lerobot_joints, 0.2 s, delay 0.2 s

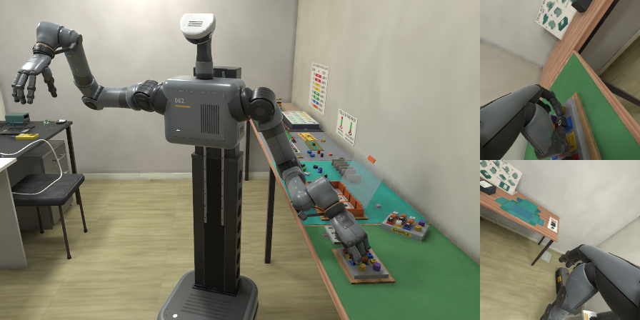R joints -29 76 76 128 98 -99 20, 352 -458 434, 0 0 -100, 100 0 0, 96, tips 17 -13 122, 29 106 123, 6 107 125, -18 107 121. L joints -20 21 17 113 -11 -62 19, 388 582 37, -9 42 -91, -86 -50 -15, 10, tips 17 -26 108, 25 -60 109, 6 -45 65, -13 -42 58. Torso joints 683. Base. Camera 1315 456 644, -91 -23 -34, -25 97 2
{"right_j1.pos": -29.4, "right_j2.pos": 75.7, "right_j3.pos": 75.6, "right_j4.pos": 128.0, "right_j5.pos": 97.6, "right_j6.pos": -98.8, "right_j7.pos": 20.3, "right_grip.pos": 100, "right_thumb_x.pos": 16.8, "right_thumb_y.pos": -12.7, "right_thumb_z.pos": 121.9, "right_index_x.pos": 29.1, "right_index_y.pos": 106.0, "right_index_z.pos": 123.5, "right_middle_x.pos": 5.6, "right_middle_y.pos": 107.0, "right_middle_z.pos": 124.6, "right_ring_x.pos": -18.0, "right_ring_y.pos": 106.8, "right_ring_z.pos": 121.1, "left_j1.pos": -20.0, "left_j2.pos": 20.9, "left_j3.pos": 16.7, "left_j4.pos": 112.9, "left_j5.pos": -10.7, "left_j6.pos": -62.1, "left_j7.pos": 18.5, "left_grip.pos": 10, "left_thumb_x.pos": 16.6, "left_thumb_y.pos": -26.1, "left_thumb_z.pos": 107.6, "left_index_x.pos": 25.1, "left_index_y.pos": -60.3, "left_index_z.pos": 109.3, "left_middle_x.pos": 5.6, "left_middle_y.pos": -44.9, "left_middle_z.pos": 65.1, "left_ring_x.pos": -13.5, "left_ring_y.pos": -42.5, "left_ring_z.pos": 58.2, "t1.pos": 682.6, "forward.pos": 0.0, "left.pos": 0.0, "turn_left.pos": 0.0}

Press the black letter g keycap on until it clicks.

{"right_j1.pos": -29.4, "right_j2.pos": 75.7, "right_j3.pos": 75.6, "right_j4.pos": 128.1, "right_j5.pos": 97.6, "right_j6.pos": -98.8, "right_j7.pos": 20.3, "right_grip.pos": 100, "right_thumb_x.pos": 16.8, "right_thumb_y.pos": -12.7, "right_thumb_z.pos": 121.9, "right_index_x.pos": 29.1, "right_index_y.pos": 105.9, "right_index_z.pos": 123.5, "right_middle_x.pos": 5.6, "right_middle_y.pos": 107.0, "right_middle_z.pos": 124.6, "right_ring_x.pos": -18.0, "right_ring_y.pos": 106.8, "right_ring_z.pos": 121.1, "left_j1.pos": -18.5, "left_j2.pos": 22.6, "left_j3.pos": 18.3, "left_j4.pos": 113.4, "left_j5.pos": -4.7, "left_j6.pos": -66.8, "left_j7.pos": 16.4, "left_grip.pos": 11, "left_thumb_x.pos": 16.6, "left_thumb_y.pos": -27.1, "left_thumb_z.pos": 107.6, "left_index_x.pos": 25.2, "left_index_y.pos": -62.6, "left_index_z.pos": 109.1, "left_middle_x.pos": 5.6, "left_middle_y.pos": -44.9, "left_middle_z.pos": 65.1, "left_ring_x.pos": -13.4, "left_ring_y.pos": -42.5, "left_ring_z.pos": 58.1, "t1.pos": 682.6, "forward.pos": 0.0, "left.pos": 0.0, "turn_left.pos": 0.0}
